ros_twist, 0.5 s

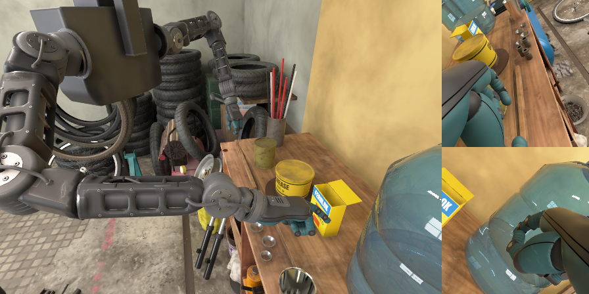R 696 -204 199, 46 7 -89, 74 53 42, 0, tips 33 78 95, 29 110 122, 6 40 64, -10 37 59. L 294 316 135, -1 -9 -100, -74 67 -6, 29, tips 16 -16 107, 16 -77 107, 6 -44 74, -10 -40 66. Base. Camera 695 -572 622, -40 77 -50, 90 44 -4

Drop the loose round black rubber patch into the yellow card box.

right_twist: {linear: {x: 0.000, y: 0.000, z: 0.000}, angular: {x: 0.00, y: 0.00, z: 0.00}}
right_gripper: {position: 0.000}
right_thumb: {thumb_x: 0.000, thumb_y: 0.000, thumb_z: 0.000}
right_index: {index_x: 0.000, index_y: 0.000, index_z: 0.000}
right_middle: {middle_x: 0.000, middle_y: 0.000, middle_z: 0.000}
right_ring: {ring_x: 0.000, ring_y: 0.000, ring_z: 0.000}
left_twist: {linear: {x: -0.107, y: 0.057, z: -0.158}, angular: {x: 0.16, y: -0.02, z: -0.37}}
left_gripper: {position: 0.029}
left_thumb: {thumb_x: 0.000, thumb_y: 0.000, thumb_z: 0.000}
left_index: {index_x: 0.000, index_y: 0.000, index_z: 0.000}
left_middle: {middle_x: 0.000, middle_y: 0.000, middle_z: 0.000}
left_ring: {ring_x: 0.000, ring_y: 0.000, ring_z: 0.000}
cmd_vel: {linear: {x: 0.000, y: 0.000}, angular: {z: 0.000}}
